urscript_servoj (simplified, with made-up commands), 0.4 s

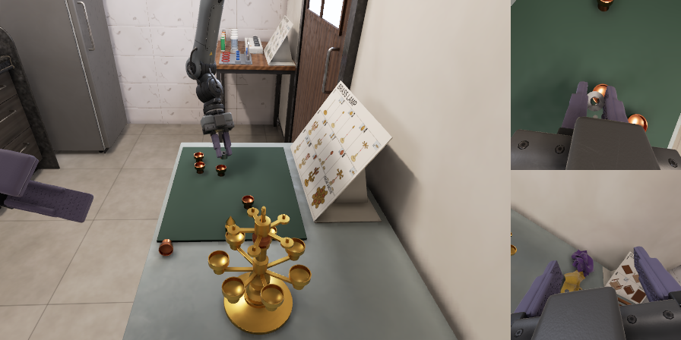R joints -38 12 3 134 -22 -11 -41, 398 -170 430, 89 42 -17, 38 -48 79, 94. L joints 4 65 -111 74 49 10 61, 120 445 81, 52 -37 -77, -58 -82 0, 23. Torso joints 726. Base. Camera 651 -263 597, -42 72 -55, 85 52 3
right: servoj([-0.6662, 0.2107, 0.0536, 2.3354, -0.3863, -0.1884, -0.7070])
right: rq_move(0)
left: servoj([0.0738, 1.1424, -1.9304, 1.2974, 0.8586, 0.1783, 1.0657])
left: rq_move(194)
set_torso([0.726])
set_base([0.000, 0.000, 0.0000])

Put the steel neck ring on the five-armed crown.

left: servoj([0.2541, 1.2926, -1.9019, 1.6826, 0.6430, 0.0293, 0.9077])
left: rq_move(219)
set_base([0.000, 0.000, 0.0001])
